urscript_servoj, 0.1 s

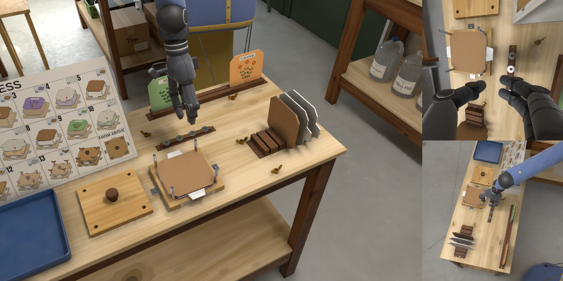R joints 121 39 -120 107 -65 9 -38, 817 -218 989, 24 6 -97, -94 -24 -25, 26, tips 0 -25 177, 15 24 178, -15 24 178. Torso joints 603. Base. Camera 1572 -300 1626, -70 14 -70, 20 98 0
servoj([2.1197, 0.6890, -2.0920, 1.8681, -1.1391, 0.1559, -0.6641])
rq_move(211)
set_thumb([0.000, -0.025, 0.177])
set_index([0.015, 0.024, 0.178])
set_middle([-0.015, 0.024, 0.178])
set_torso([0.603])
set_base([0.000, 0.000, 0.0000])

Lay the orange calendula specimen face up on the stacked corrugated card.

servoj([2.1358, 0.6526, -2.0507, 1.9398, -1.1857, 0.1926, -0.5605])
set_base([0.000, 0.000, 0.0001])
